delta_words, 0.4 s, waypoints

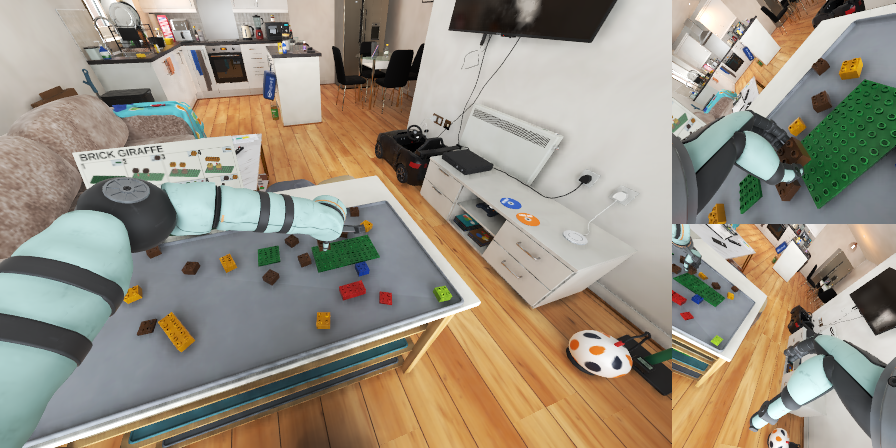R 435 167 120, 1 100 0, 0 0 100, 81, tips 13 -10 103, 18 89 104, 3 90 105. L -35 475 433, 1 100 0, 29 0 -96, 29, tips 12 -18 105, 18 -60 105, 4 -60 105. Base. Head 0 31. Camera 552, 0 68 73, 100 0 0

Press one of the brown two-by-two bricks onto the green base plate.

R right 5 down 3 away 3 tipaway 0 L right 4 down 1 away 2 tipaway 0 close 15t501497499i500501499m500501500
